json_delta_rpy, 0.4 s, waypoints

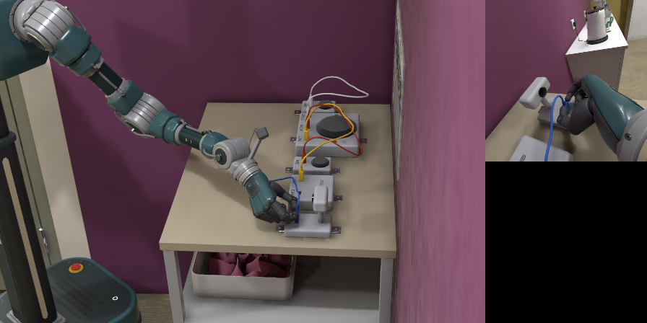R 251 -808 846, 48 -65 -59, -78 -62 4, 6, tips 20 32 107, 18 60 109, 6 45 63, -10 43 56, -22 42 51. Base. Camera -860 -1865 1981, 56 63 -54, 72 -70 -6

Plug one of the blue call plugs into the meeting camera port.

{"arm": {"position": {"x": 0.1, "y": 0.1, "z": 2.3}, "rotation": {"roll": 0.6, "pitch": -0.4, "yaw": -0.1}, "grip": 0.00, "thumb": {"thumb_x": -0.2, "thumb_y": 22.5, "thumb_z": -14.2}, "index": {"index_x": 5.0, "index_y": -22.6, "index_z": -16.7}, "middle": {"middle_x": 0.0, "middle_y": -0.8, "middle_z": 0.6}, "ring": {"ring_x": -0.3, "ring_y": -0.5, "ring_z": 0.1}, "little": {"little_x": 0.4, "little_y": 0.0, "little_z": 0.0}}}
